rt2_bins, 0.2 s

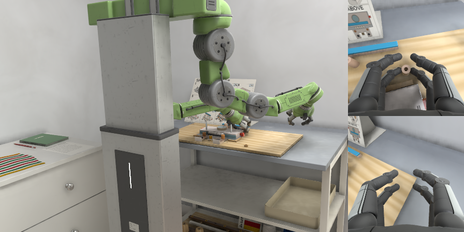R 664 -334 100, 67 39 -64, 50 -87 0, 31, tips 18 -24 147, 18 23 147, -18 23 146, -18 -23 147. L 613 -80 48, 74 -20 -64, -26 -97 0, 17, tips 19 16 146, 18 -16 147, -18 -17 147, -18 17 147. Base. Camera -973 -782 485, 79 58 -21, 58 -81 -5

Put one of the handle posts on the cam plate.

0 128 128 128 128 128 128 193 128 128 128 128 128 128 128 128 128 128 128 128 128 128 128 128 128 128 220 128 128 128 128 128 128 128 129 128 128 128 128 128 128 128
